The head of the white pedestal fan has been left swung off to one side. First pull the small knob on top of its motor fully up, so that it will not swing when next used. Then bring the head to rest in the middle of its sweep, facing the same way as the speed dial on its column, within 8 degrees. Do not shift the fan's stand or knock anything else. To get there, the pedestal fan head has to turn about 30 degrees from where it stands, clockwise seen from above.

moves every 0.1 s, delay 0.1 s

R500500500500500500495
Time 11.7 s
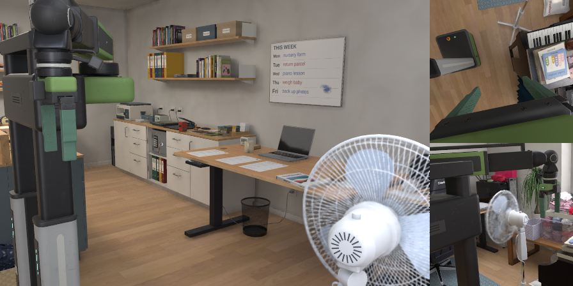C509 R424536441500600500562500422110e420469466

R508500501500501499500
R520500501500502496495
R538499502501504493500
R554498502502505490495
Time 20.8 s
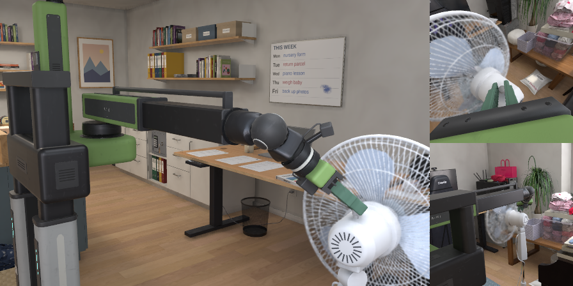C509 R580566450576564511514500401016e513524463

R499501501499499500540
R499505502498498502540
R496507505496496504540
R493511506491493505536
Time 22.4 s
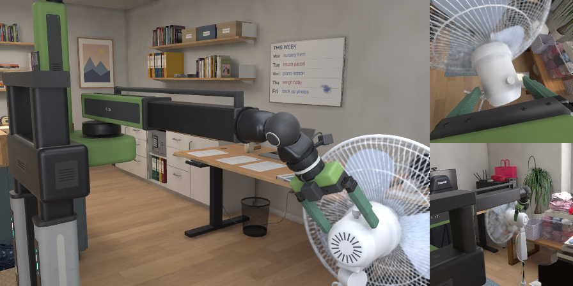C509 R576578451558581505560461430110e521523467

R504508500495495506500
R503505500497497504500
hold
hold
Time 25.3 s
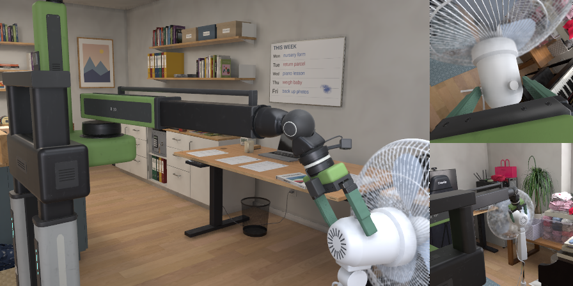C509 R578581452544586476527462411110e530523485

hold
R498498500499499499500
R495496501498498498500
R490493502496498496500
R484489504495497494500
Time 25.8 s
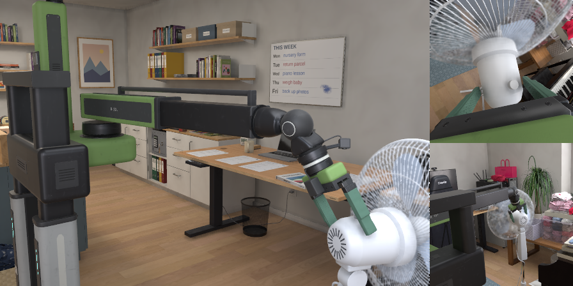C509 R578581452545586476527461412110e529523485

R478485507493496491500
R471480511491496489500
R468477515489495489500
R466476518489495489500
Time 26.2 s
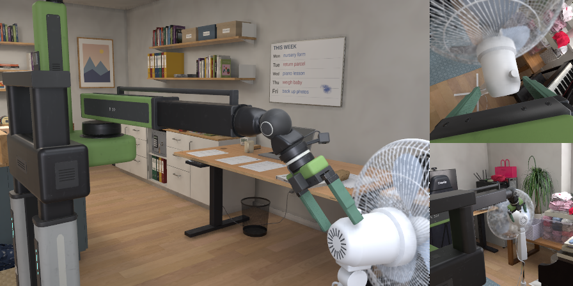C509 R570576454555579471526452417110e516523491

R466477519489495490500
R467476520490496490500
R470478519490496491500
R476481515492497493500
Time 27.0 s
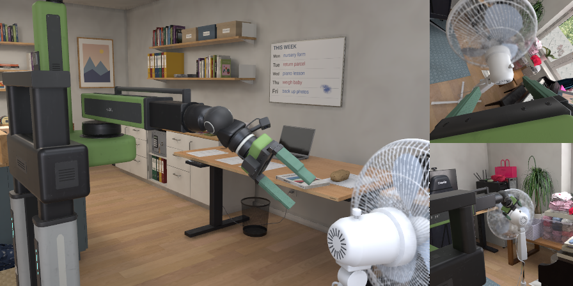C509 R551563464571559462521430432110e487523509

hold
R500500500
hold
hold
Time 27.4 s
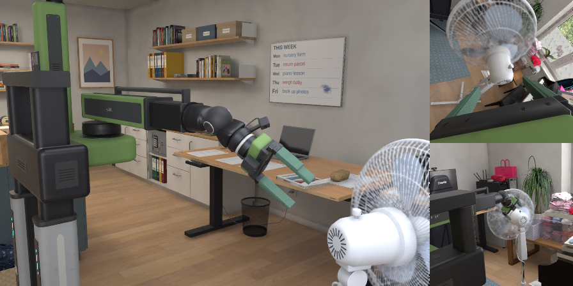C509 R551563464572558462521430432110e487523509

hold
hold
hold
hold
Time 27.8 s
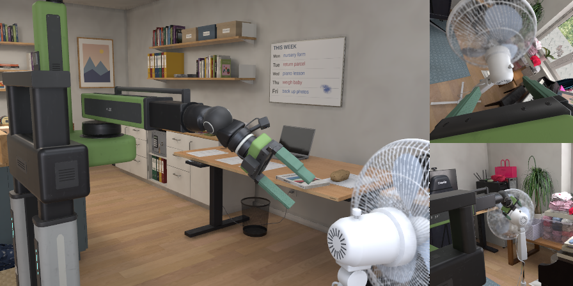C509 R551563464572558462521430432110e487523509

done
